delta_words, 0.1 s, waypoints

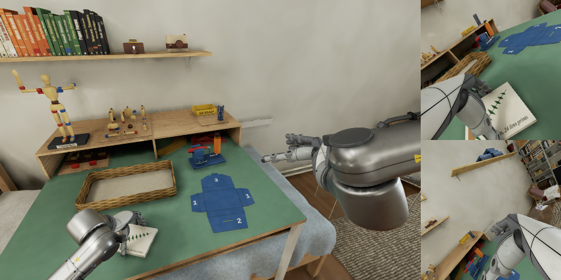R 181 257 427, -63 33 70, 73 -3 68, 104, tips 9 -10 133, 25 112 135, 6 113 135, -11 113 131. L -282 652 441, 7 100 1, -19 3 -98, 100, tips 9 9 133, 25 -107 135, 7 -108 135, -11 -108 131. Base. Head -8 29. Camera 671, 0 48 88, 100 0 0

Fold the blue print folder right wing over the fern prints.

R up 1 tipaway 0t500500500i500500500m500500500r500500500 L up 5 tipaway 0 close 15t500478504i499512502m500507500r500502500 B500500500
